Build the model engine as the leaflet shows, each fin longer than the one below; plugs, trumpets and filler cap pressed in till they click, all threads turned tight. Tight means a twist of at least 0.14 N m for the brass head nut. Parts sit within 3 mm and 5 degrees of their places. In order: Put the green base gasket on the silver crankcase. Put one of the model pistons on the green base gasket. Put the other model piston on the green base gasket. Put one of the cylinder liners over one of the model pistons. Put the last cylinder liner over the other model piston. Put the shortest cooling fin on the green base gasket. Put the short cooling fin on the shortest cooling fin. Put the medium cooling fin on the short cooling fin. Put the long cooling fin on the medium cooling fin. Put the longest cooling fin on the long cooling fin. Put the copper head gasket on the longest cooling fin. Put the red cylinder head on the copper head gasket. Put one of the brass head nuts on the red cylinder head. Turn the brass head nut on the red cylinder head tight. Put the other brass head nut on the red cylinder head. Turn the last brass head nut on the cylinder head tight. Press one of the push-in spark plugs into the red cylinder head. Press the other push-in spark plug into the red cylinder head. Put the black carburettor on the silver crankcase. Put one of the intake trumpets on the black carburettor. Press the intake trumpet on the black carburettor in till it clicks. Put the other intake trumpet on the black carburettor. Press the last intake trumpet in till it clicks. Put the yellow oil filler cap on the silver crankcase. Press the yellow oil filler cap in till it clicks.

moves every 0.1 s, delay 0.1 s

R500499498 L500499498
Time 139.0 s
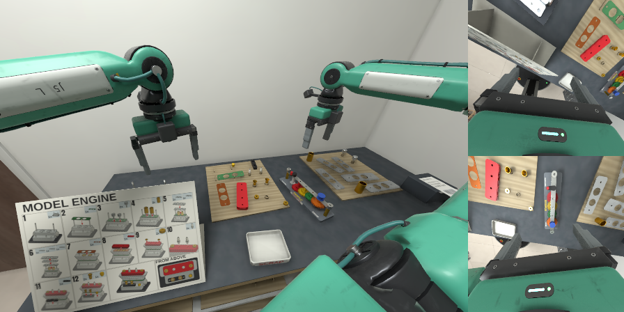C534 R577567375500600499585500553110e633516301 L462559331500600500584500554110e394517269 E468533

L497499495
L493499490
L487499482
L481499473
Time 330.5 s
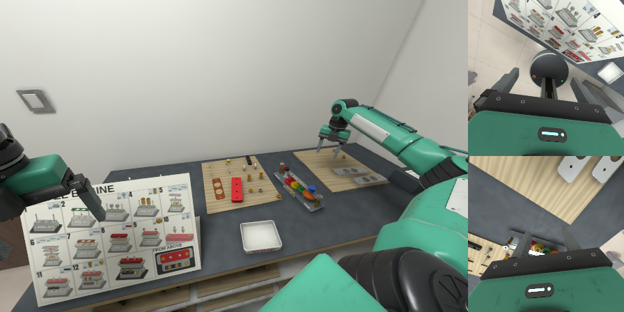C534 R612599407499600500581500441062e637562317 L428562286500600500584500554110e358524227 E468533

R560503498500523500500e502506496 Le500500501
R560504497501517499500
R562507496501514499500
R561511494500514499500
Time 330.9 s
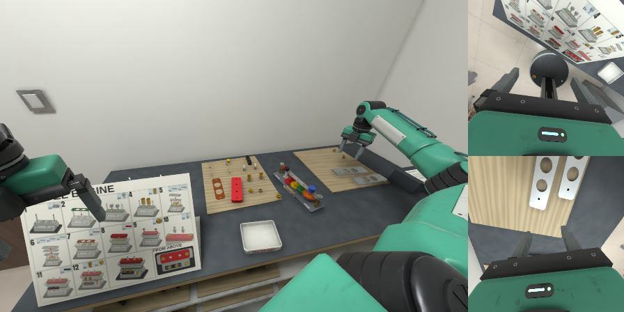C534 R642601407500600500553500415062e638564314 L428562286500600500584500554110e358524227 E468533

R558513493500516499500
R558517491500520499500
R547524492501517499500
R531534495501508499500
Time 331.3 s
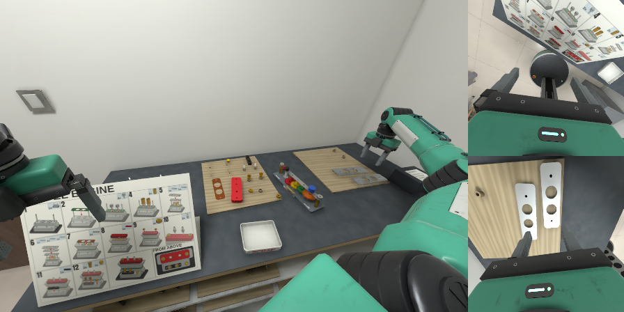C534 R669608404499600500529500404062e637563316 L428562286500600500584500554110e358524227 E468533

R516537498500502499500
R505532499
R500524499501500499500
R500516498
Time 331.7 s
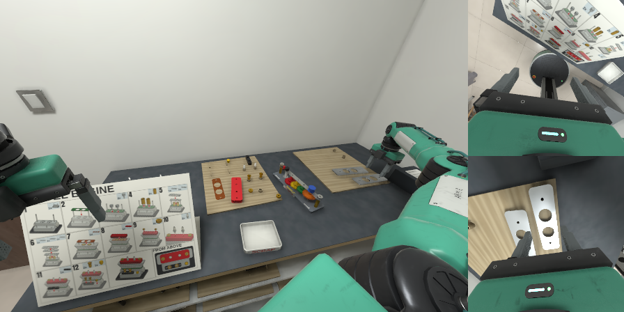C534 R678623403500600499522499402062e635562320 L428562286500600500584500554110e358524226 E468533

R500508498
hold
hold
hold
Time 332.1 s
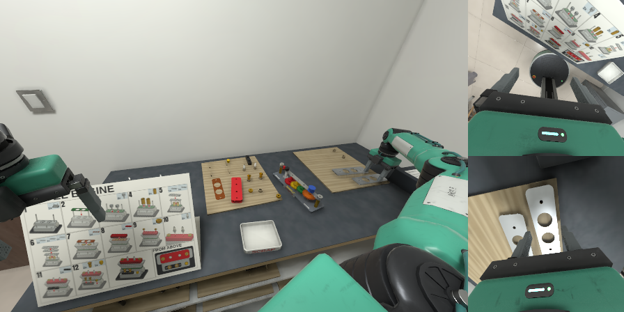C534 R678629403500600500522500402062e635562320 L428562286500600500584500554110e358524226 E468533

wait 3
R497498499
R496498499
hold
R499498498
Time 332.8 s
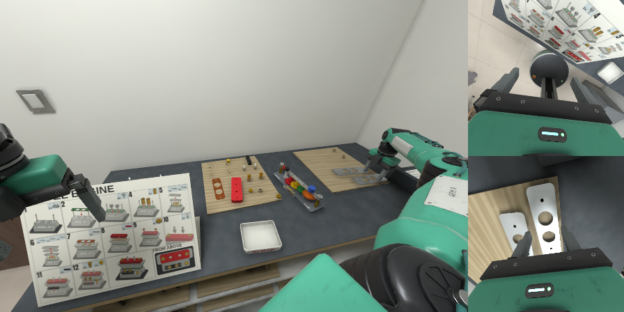C534 R677629403500600500522500402062e635562319 L428562286500600500584500554110e358524226 E468533

hold
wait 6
R500503497
R500508496499500499500
R500510496
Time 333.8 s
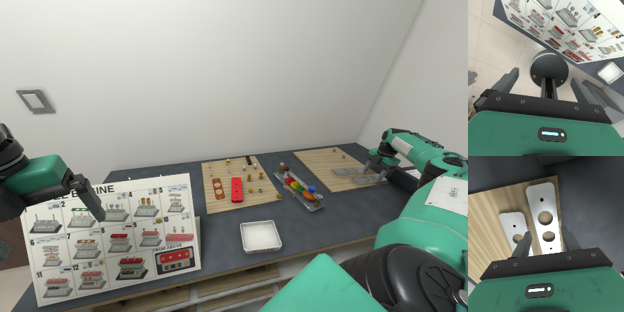C534 R677629403500600500522500402062e635562319 L428562286500600500584500554110e358524227 E468533

R499509498
R499507498
R499505498
R500502499
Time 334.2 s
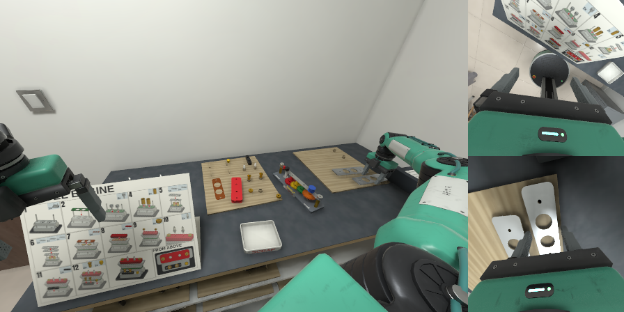C534 R677634402501600499522499402062e635563320 L428562286500600500584500554110e358524226 E468533

R499500499
hold
R499498498500500500460
R499498498500500500460
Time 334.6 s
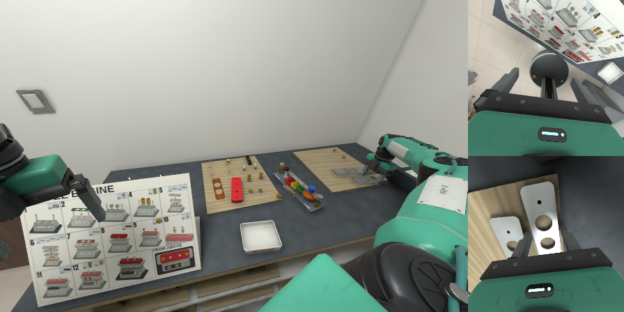C534 R677635402501600499522499402062e634563321 L428562286500600500584500554110e358524226 E468533

R499498498501500500460
R500498498501500500490
R500498498500500500490
R499498499500500500490
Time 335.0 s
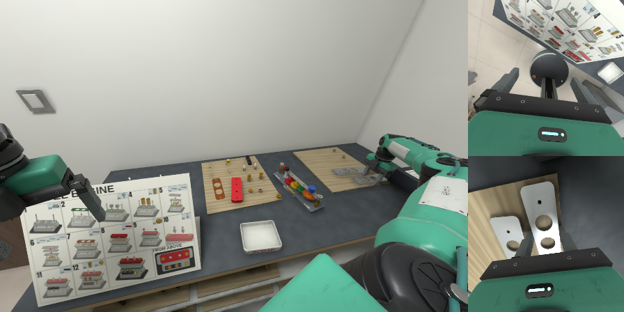C534 R677635402501600500522500402052e635563320 L428562286500600500584500554110e358524226 E468533

R499498499
hold
hold
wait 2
R499492498
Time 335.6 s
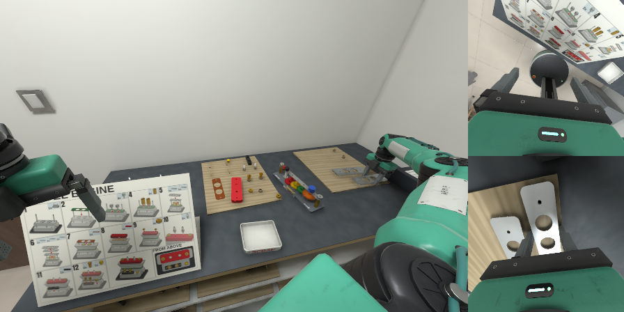C534 R677635402501600500522500402052e634563320 L428562286500600500584500554110e358524226 E468533

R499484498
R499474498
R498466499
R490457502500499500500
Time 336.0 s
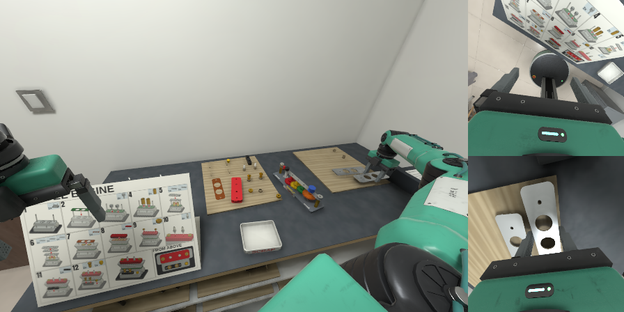C534 R677629402501600500522500402052e636563318 L428562286500600500584500554110e358524226 E468533

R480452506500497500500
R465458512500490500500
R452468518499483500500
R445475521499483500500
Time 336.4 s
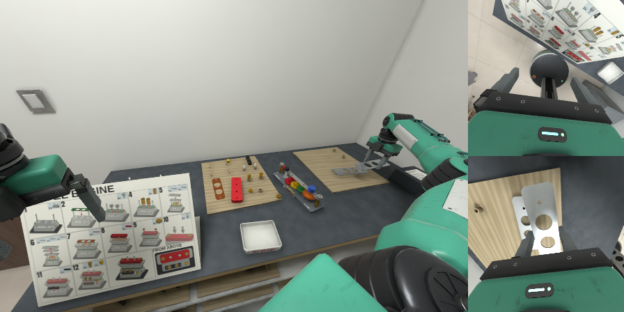C534 R669611406501600500529500404052e637562317 L428562286500600500584500554110e358524227 E468533

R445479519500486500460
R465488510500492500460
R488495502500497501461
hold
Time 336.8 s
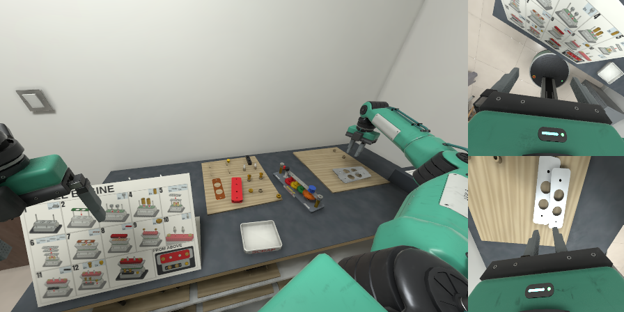C534 R648603413502600500548499412017e634560321 L428562286500600500584500554110e359524226 E468533

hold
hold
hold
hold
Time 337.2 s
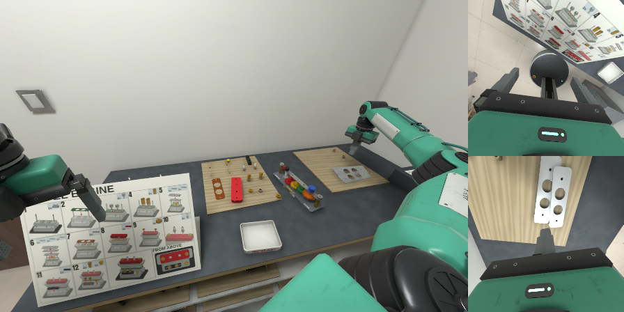C534 R648603413501600500548499412000e634560321 L428562286500600500584500554110e358524227 E468533

hold
hold
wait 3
R503502496501501500540
R506507494503503501540
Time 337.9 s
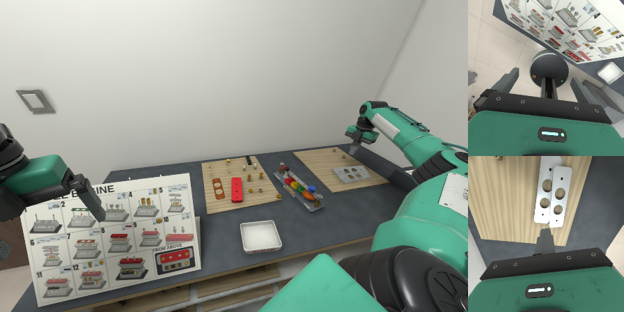C534 R648603413501600500548499412000e634560321 L428562286500600500584500554110e358524226 E468533

R511513490505506502540
R516517487506508503537
R519521486507509503500
R519522486508509503500
